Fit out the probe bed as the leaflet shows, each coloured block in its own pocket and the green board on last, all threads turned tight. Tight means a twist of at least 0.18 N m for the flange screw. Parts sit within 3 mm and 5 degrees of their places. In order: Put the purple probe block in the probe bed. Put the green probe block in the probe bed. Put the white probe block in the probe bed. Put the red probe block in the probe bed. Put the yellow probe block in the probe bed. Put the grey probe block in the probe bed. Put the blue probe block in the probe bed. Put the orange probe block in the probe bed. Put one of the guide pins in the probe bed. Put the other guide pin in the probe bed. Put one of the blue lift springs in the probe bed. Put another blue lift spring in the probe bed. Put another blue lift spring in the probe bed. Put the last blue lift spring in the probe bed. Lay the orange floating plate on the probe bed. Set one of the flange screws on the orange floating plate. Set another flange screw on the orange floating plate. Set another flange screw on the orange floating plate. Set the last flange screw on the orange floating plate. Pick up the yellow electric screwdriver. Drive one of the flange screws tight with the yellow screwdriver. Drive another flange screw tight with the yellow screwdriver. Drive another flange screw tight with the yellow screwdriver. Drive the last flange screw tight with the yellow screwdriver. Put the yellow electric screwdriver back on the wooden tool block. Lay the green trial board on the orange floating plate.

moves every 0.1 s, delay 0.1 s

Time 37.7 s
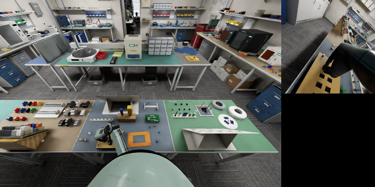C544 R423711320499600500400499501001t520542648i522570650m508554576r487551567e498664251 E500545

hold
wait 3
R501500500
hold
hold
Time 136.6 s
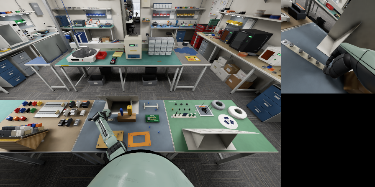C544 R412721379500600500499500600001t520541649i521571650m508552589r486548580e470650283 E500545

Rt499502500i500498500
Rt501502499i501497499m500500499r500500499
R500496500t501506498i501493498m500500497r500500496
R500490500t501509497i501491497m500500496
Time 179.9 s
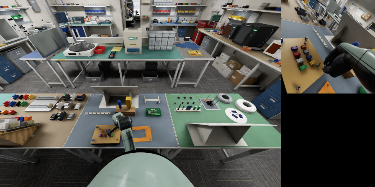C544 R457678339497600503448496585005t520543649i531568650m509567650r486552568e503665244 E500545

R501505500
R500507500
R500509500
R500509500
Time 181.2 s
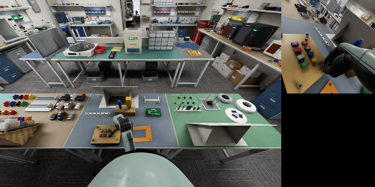C544 R457683339497600503448496585007t520541649i531568651m509567650r486552568e503665241 E500545

Rt500499500i500501500m500501500
Ri500502500m500502500
Rt500495500i500506500m500506500r500500501
R500499500t500493500i500509500m500511500r500498505
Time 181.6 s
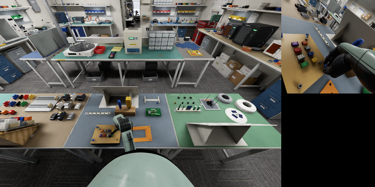C544 R457683339497600503448496585015t520539649i531573650m509572650r486552568e503665241 E500545

R500494500t500495500i500507500m500508500r500497508
R502488501i500503500m500503500r500497508
R511486504r500499506
R522487508r500500504
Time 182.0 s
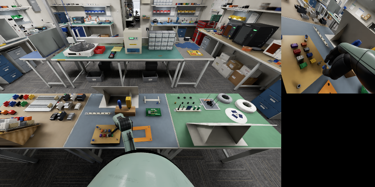C544 R461678340497600503448496585023t520535649i531578650m509577650r487549577e503665243 E500545

R535491514
R545497518499500499500
R549500519r500500501
R550500520
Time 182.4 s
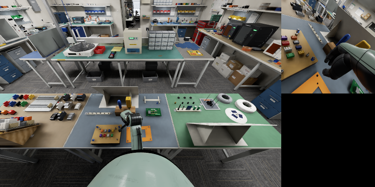C544 R480677348497600502448496585023t520535649i531577650m509577650r486549579e503665249 E500545

R550500520
R549500521
R547500524
R546500527499501498500
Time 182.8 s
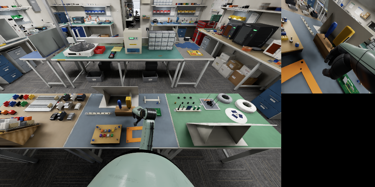C544 R502677359497600502448497585023t520535649i531577650m509577650r486549580e507663259 E500545

R545500530
R543499532
R540499534
R538500537
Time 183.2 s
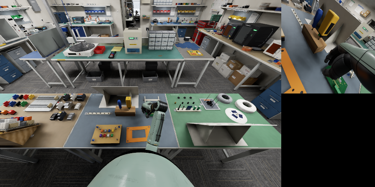C544 R519677371498600501448498585023t520535649i531577650m509577650r486549580e515659275 E500545

R536500540500500498500
R533500542
R531500543
R530501544501501499500
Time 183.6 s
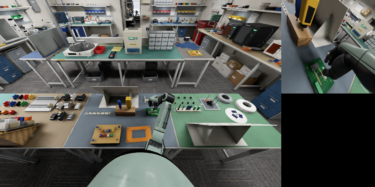C544 R536677392499600500448499585023t520535649i531577650m509577650r486549580e524649292 E500545

R528503541
R525505538
R521508534
R518512530501501498500
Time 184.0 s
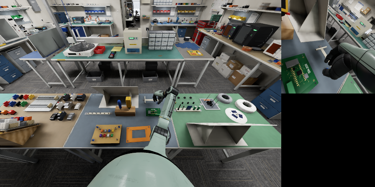C544 R547680408499600500448500586023t520535649i531577650m509577650r486549580e532636306 E500545

R514515522
R507514513
R502512506
R500507502
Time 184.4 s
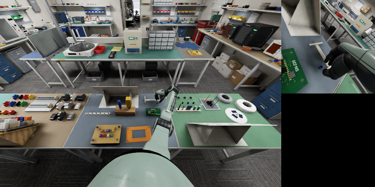C544 R550686414500600500449500586023t520535649i531577650m509577650r486549580e535630312 E500545

R499503500
hold
hold
hold
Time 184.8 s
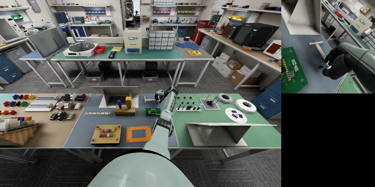C544 R550686414501600500449500586023t520535649i531577650m509577650r486549580e535630311 E500545

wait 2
R497503498
R495507497
R495511497499500501500
R496512497
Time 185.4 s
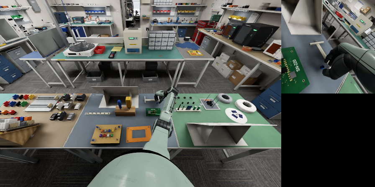C544 R548689413500600500449500586023t520535649i531577650m509577650r486549580e534632311 E500545

R498511498
R499509499
R500505500
hold
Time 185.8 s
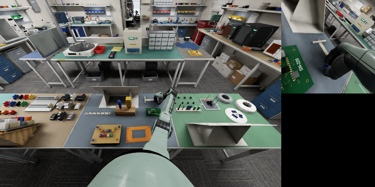C544 R548693412500600500449500586023t520535649i531577650m509577650r486549580e533632310 E500545

hold
R499500500t499502500i500497500m500498500
Rt499506500i500493500m500495500
R499500500501500499500m500495500
R500500500t500506500i500493500m500495500
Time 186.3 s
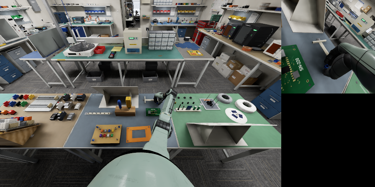C544 R547693412500600500449500586014t519539649i531572651m509573650r486549580e533633310 E500545

R500500500500500500500t500505500i500493500m500495500
Rt500505500i500493500m500495500
Rt500501500m500494500
Rt501504498i499497498m499499499
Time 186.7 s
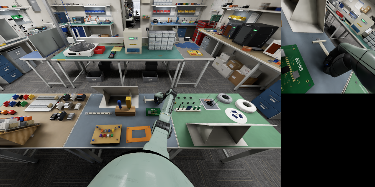C544 R547693412500600500449500586006t519542650i532566651m509568651r486549580e533633310 E500545

Rt501508497i498496498m499498498r500500497
Rt501511497
R500495499t501509498m500497499r500500496
R498489498i499495498r500500497
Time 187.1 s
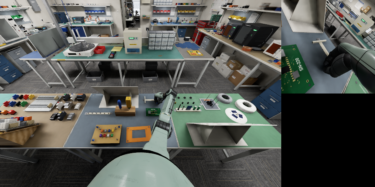C544 R547693412500600500449500586004t519544648i531566651m508569650r487549577e533633310 E500545

R494484495500499500500t501507498m500496498r500500497
R489480489500498500500r500500497
R481480482500498500500r500501497
R474483475500498501500
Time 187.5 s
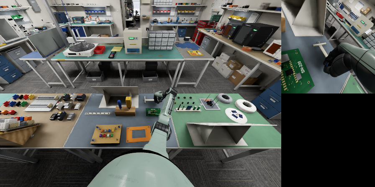C544 R542684407500600501447499585004t519544649i531565650m508568649r487549573e530638305 E500545

R468487469500497501500i499496499r500501497
R464490465499497501500
R462494463499497501500t500507498r500501497
R462497462499496501500
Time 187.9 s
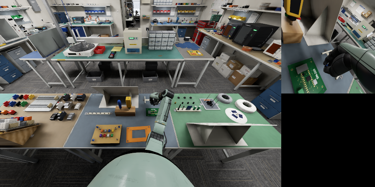C544 R529680394500600502444498583004t519544649i531566650m508569649r486550570e521650292 E500545

R461498462499496501500
R461499462499497501500r500501499
R461500462499497501500
R462501463499496501500
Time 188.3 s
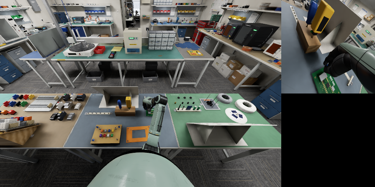C544 R510679375499600502440498580004t519544649i531565650m508569650r486552568e513658277 E500545

R461501463499496501500
R461502462499497501500
R461504463499497501500
R462506464499496501500
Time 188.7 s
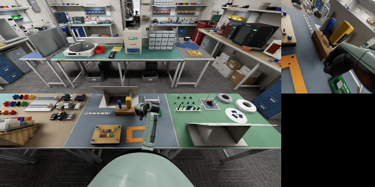C544 R495679360499600502437498577004t519544649i531565650m508569650r486552568e506663262 E500545

R466510467500496501500
R472514472500497502500
R481516481
R491515491499499501500
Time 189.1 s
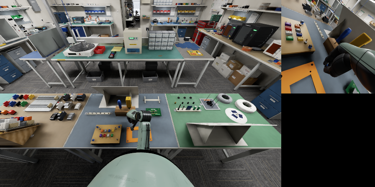C544 R482684347498600502433497574004t519544649i531565650m508569650r486552568e504665248 E500545

R497509497
R499503500
hold
hold
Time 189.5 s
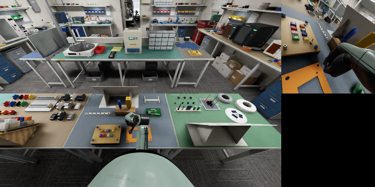C544 R480687345497600501433497574004t519544649i531565650m508569650r486552568e503665247 E500545

hold
B493500500
B481500500
B474500500
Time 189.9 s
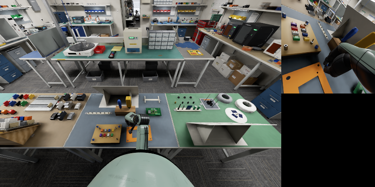C544 R480688344497600501432497574004t519544649i531565650m508569650r486552568e503665245 E500545

R500498496501500500500 B477500500
B487500500
hold
hold
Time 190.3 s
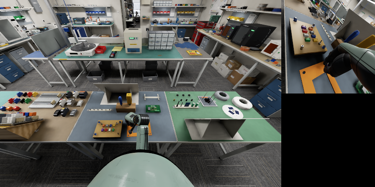C544 R480687345497600502433497574004t519544649i531565650m508569650r486552568e503665246 E500545

hold
hold
hold
R500500500
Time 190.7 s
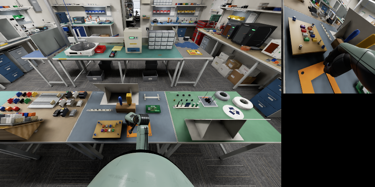C544 R480687346497600502432497574004t519544649i531565650m508569650r486552568e503665247 E500545

hold
hold
hold
R500494499
